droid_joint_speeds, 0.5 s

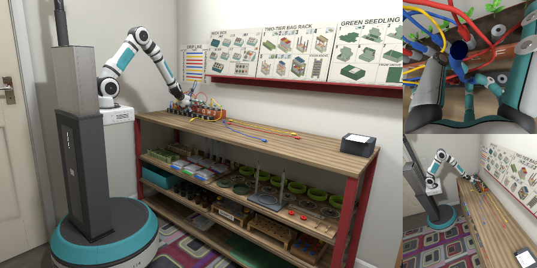R joints 2 32 113 137 20 21, 734 44 840, 75 20 -63, -56 -33 -76, 19, tips 0 -18 133, 113 -37 129, 11 12 130, -12 14 132, -113 -36 129. Torso joints 563. Base. Camera -622 -1312 1173, 71 65 -27, 68 -74 2

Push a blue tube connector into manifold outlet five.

[0.01, 0.02, -0.02, -0.01, 0.00, 0.01, 0.84, 0.000, 0.000, 0.000, 0.000, 0.000, 0.000, 0.000, 0.004, 0.003, 0.002, 0.002, 0.001, 0.000, 0.000, 0.000, 0.000, 0.000, 0.000, 0.000]
